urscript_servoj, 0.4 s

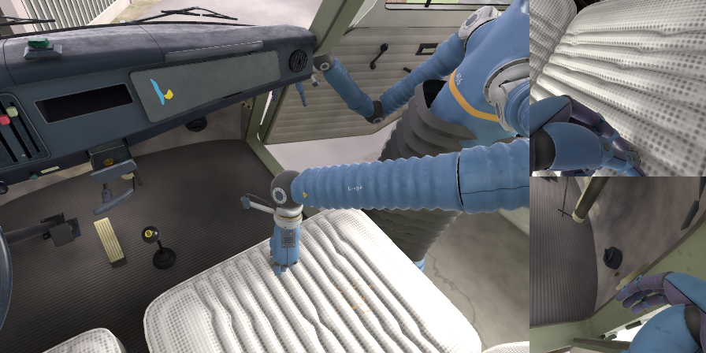R joints 23 7 -23 116 1 -101 24, 664 -82 -6, 0 0 -100, 100 0 0, 116, tips 15 -27 139, 23 111 142, 6 111 142, -11 111 137. L joints -34 117 2 103 87 -68 138, 556 690 19, 9 -22 -97, 36 -90 24, 9, tips 17 -25 144, 15 -62 142, 6 -34 82, -9 -32 71. Torso joints 426. Camera 552 1073 752, 10 -66 -74, -96 -25 9
servoj([0.4093, 0.1195, -0.4037, 2.0298, 0.0111, -1.7560, 0.4229]) # right
rq_move(0) # right
set_thumb([0.015, -0.027, 0.139]) # right
set_index([0.023, 0.111, 0.142]) # right
set_middle([0.006, 0.111, 0.142]) # right
set_ring([-0.011, 0.111, 0.137]) # right
servoj([-0.5931, 2.0390, 0.0309, 1.8047, 1.5272, -1.1843, 2.4110]) # left
rq_move(236) # left
set_thumb([0.017, -0.025, 0.144]) # left
set_index([0.015, -0.062, 0.142]) # left
set_middle([0.006, -0.034, 0.082]) # left
set_ring([-0.009, -0.032, 0.071]) # left
set_torso([0.426])

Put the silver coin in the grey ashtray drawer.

servoj([0.4094, 0.1194, -0.4033, 2.0292, 0.0119, -1.7555, 0.4226]) # right
servoj([-0.6081, 2.0603, 0.0300, 1.8160, 1.5124, -1.1945, 2.4401]) # left
rq_move(235) # left
set_thumb([0.015, -0.021, 0.143]) # left
set_index([0.014, -0.062, 0.143]) # left
set_middle([0.006, -0.034, 0.081]) # left
